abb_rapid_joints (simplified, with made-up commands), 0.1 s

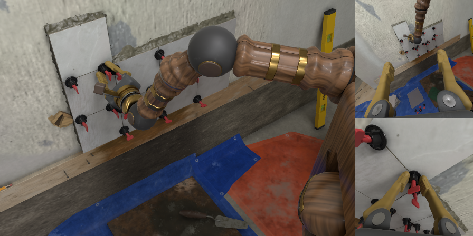R joints 104 -4 -11 76 -127 -64 -51, 667 -413 724, 70 -71 0, -57 -56 60, 23. L joints 131 40 9 136 93 -55 -14, 378 101 795, 40 -92 -7, -92 -39 -7, 100. Torso joints 157. Camera 303 345 1373, 15 -68 -72, -98 -20 0
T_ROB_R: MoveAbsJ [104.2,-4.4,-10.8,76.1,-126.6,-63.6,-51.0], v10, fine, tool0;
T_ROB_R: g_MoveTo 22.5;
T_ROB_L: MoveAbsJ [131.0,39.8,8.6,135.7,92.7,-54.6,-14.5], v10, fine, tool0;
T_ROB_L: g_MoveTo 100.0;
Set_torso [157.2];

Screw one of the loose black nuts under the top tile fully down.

T_ROB_R: MoveAbsJ [103.8,-6.9,-14.4,76.0,-124.3,-60.9,-66.4], v150, fine, tool0;
T_ROB_R: g_MoveTo 10.4;
